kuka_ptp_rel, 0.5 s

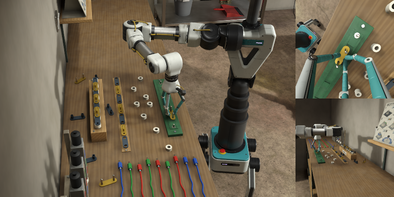R joints 63 94 -54 124 -87 92 -74, 348 -382 36, 0 0 -100, 26 -97 0, 9, tips 0 -21 199, 4 4 199, -4 4 199. Torso joints 276. Base. Camera 1722 -352 1185, -79 -8 -61, -10 100 0

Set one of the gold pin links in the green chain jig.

PTP_REL {A1 -0.02, A2 0.47, A3 -0.03, A4 0.08, A5 0.18, A6 -0.19, A7 -0.31}
GRIP(10.7)
